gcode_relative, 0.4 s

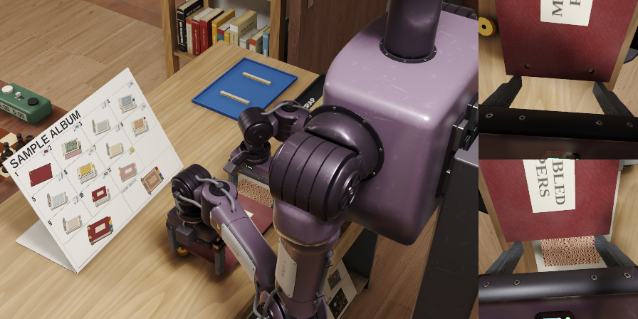R 412 -156 68, 0 0 -100, 100 0 0, 110. L 410 75 68, -2 2 -100, -100 0 2, 110. Base. Camera -228 843 1204, 43 -62 -65, -83 -56 0

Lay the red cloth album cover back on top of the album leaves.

T1 G91 G1 X16.7 Y-77.7 Z-2.6 A0.0 B0.0 C0.0 S109.7
T2 G91 G1 X15.9 Y-77.8 Z-2.7 A0.0 B-0.2 C0.1 S109.8
